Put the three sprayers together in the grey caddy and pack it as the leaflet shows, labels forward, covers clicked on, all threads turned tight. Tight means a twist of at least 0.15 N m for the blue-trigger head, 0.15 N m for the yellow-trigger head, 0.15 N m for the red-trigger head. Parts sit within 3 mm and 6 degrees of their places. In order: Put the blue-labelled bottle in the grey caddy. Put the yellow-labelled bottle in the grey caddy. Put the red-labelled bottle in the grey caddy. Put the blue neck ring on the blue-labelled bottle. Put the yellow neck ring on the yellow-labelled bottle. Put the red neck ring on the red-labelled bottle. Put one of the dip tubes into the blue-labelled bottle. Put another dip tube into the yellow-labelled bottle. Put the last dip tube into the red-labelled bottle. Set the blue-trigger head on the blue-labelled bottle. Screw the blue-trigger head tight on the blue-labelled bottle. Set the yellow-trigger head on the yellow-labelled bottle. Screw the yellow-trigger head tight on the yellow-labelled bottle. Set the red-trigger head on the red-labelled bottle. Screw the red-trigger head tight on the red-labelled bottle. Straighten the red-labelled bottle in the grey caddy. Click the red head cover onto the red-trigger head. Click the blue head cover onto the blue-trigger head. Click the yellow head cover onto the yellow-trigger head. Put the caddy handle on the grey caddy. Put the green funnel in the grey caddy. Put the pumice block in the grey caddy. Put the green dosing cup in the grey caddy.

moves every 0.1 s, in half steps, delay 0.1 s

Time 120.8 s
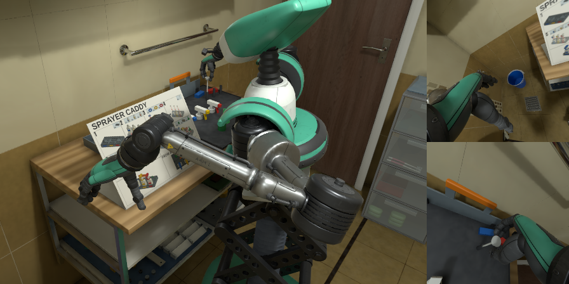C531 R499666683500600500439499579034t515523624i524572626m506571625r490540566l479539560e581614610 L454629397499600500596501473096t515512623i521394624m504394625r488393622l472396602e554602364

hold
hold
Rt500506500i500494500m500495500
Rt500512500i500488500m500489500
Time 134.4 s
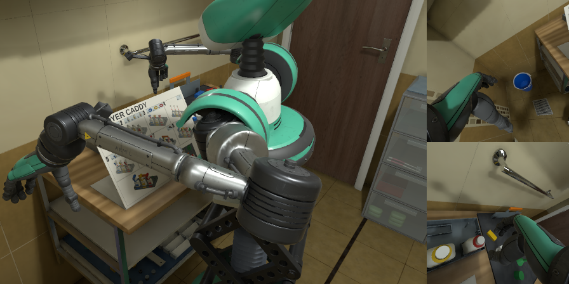C531 R446644589499600505484494599043t515518625i524575625m506576625r490541566l478539559e534602586 L427616382499600500594501466096t515512623i521394624m504394625r488393622l472396602e527579341

Re500466500
Re498466499
Re498474499
hold
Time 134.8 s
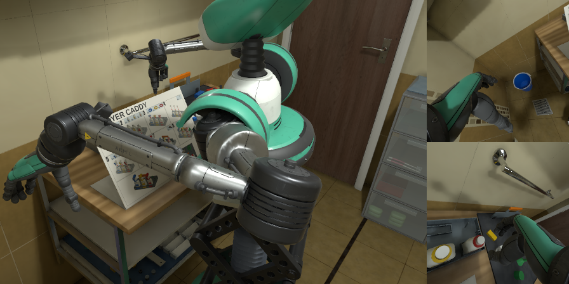C531 R446644589499600505484494599043t515518625i524575625m506576625r490541566l478539559e534594586 L427616382499600500594501465096t515512623i521394624m504394625r488393622l472396602e527579341

hold
hold
hold
R511510508500508500500
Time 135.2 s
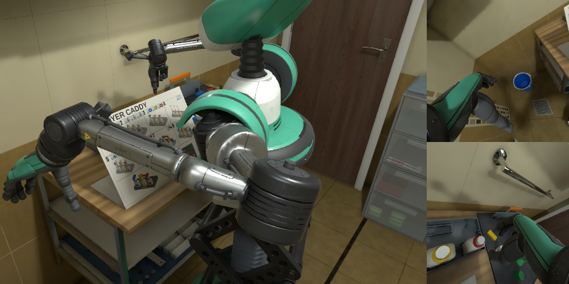C531 R446644589499600505484495599043t515518625i524575625m506576625r490541566l478539559e534593586 L427616382499600500594501465096t515512623i521394624m504394625r488393622l472396602e527579341

R523522517498518499500
R536534526498526499500
R544542532497532501500
R548546534497536501500
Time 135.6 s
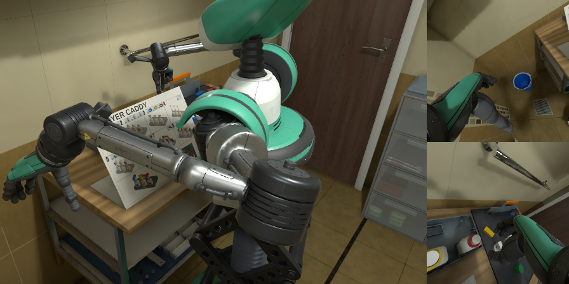C531 R451649593500600504498496600043t515518625i524575625m506576625r490541566l478539559e535594586 L427616381499600500594501466096t515512623i521394624m504394625r488393622l472396602e527579341

R548546534498538499500
R548546534498536499500
R547548536500536500500
R548546534500536500500e511504501
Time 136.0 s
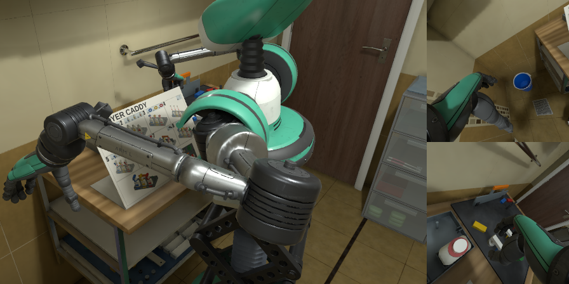C531 R461659600500600502524498597043t515518625i524575625m506576625r490541566l478539559e539597586 L427616382499600500594501465096t515512623i521394624m504394625r488393622l472396602e527579341

R548546534498536499500
R548544534497536501500
R546546533497534501500
R538540527499528502500
